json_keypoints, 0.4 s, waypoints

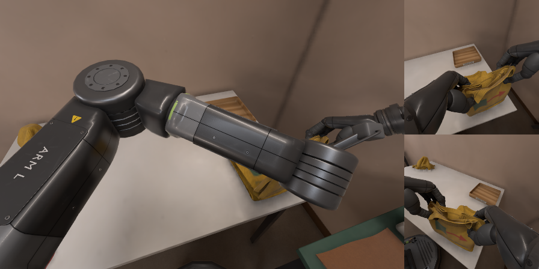R 397 -309 982, -26 38 -89, 87 48 -5, 4, tips 16 49 121, 21 68 125, 5 68 125, -12 65 121, -27 66 109. L 352 -212 982, 11 -44 -89, -94 -33 5, 5, tips 15 -45 122, 21 -62 125, 4 -67 124, -12 -61 121, -28 -63 110. Base. Head 0 42. Camera 110 -4 1347, 69 0 -72, 0 -100 0
{"right": {"points": [428.0, -354.8, 1088.8, 386.0, -315.3, 982.9, 407.1, -303.6, 981.6], "thumb": [16.4, 49.0, 121.0], "index": [21.1, 68.1, 124.7], "middle": [4.5, 68.4, 124.6], "ring": [-12.2, 64.7, 120.5], "little": [-27.2, 66.2, 109.1]}, "left": {"points": [339.4, -159.2, 1088.4, 340.4, -216.4, 982.2, 363.8, -208.1, 980.8], "thumb": [15.3, -44.8, 121.5], "index": [20.9, -62.1, 125.1], "middle": [4.0, -67.2, 123.8], "ring": [-11.9, -61.2, 120.5], "little": [-28.0, -63.5, 109.6]}, "base": [0.0, 0.0, 0.000], "head": [0.000, 0.732]}

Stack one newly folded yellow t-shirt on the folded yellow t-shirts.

{"right": {"points": [562.3, -298.3, 994.1, 493.7, -270.7, 899.1, 510.0, -261.6, 892.0], "thumb": [17.3, 58.3, 116.8], "index": [20.8, 60.6, 122.8], "middle": [4.6, 65.2, 123.7], "ring": [-12.2, 64.6, 120.4], "little": [-27.2, 66.9, 109.1]}, "left": {"points": [473.5, -101.9, 993.5, 448.0, -171.5, 898.6, 465.7, -165.5, 891.5], "thumb": [17.2, -56.0, 116.5], "index": [20.0, -51.8, 122.3], "middle": [4.0, -66.3, 123.5], "ring": [-11.9, -60.7, 120.4], "little": [-27.9, -63.4, 109.6]}, "base": [-0.2, 0.0, 0.000], "head": [-0.003, 0.731]}
